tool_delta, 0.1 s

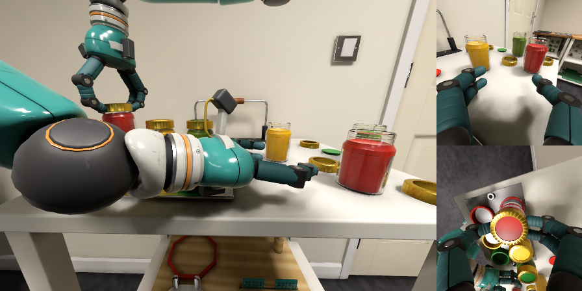R -216 5 320, -7 100 -3, 24 5 97, 48, tips 0 -34 135, 12 31 132, -12 31 130. L 97 81 225, 85 16 50, 50 1 -87, 78, tips 0 48 145, 12 -47 147, -12 -47 147. Base. Camera 927, 0 25 97, 100 0 0

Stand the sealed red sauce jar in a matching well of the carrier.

R503501510500502500485t500531484i500478491m500480494 L500500500500500500501t500500500i500499500m500499500 B500500500
